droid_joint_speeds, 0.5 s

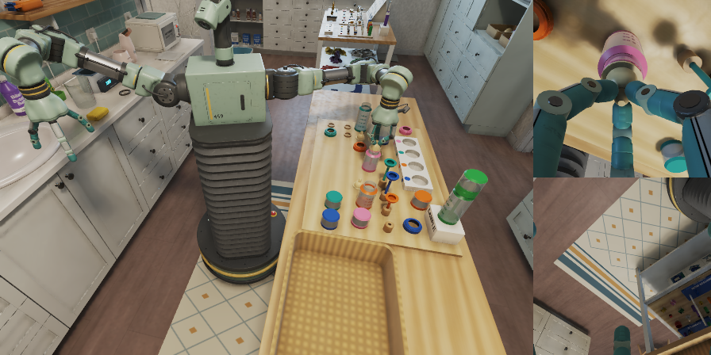R joints 5 118 11 107 -99 119 70, 321 -468 302, 0 0 -100, 0 100 0, 142, tips 0 -82 147, 71 41 147, -71 41 147. L joints 99 108 -81 119 -134 135 6, 221 550 151, 0 0 -100, 71 70 0, 8, tips 0 12 146, 11 -6 146, -10 -6 146. Torso joints 339. Base. Camera 1047 31 780, -73 8 -68, 12 99 0

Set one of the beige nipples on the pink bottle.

[0.00, 0.00, 0.00, 0.00, 0.00, 0.00, 0.00, 0.00, 0.000, 0.000, 0.000, 0.000, 0.000, 0.000, 0.000, 0.000, 0.000, -0.15, 0.00, 0.27, -0.07, -0.06, 0.20, -0.18, 0.75, 0.000, 0.038, 0.001, 0.034, -0.019, 0.001, -0.034, -0.019, 0.001, 0.000, 0.000, 0.000, 0.000]
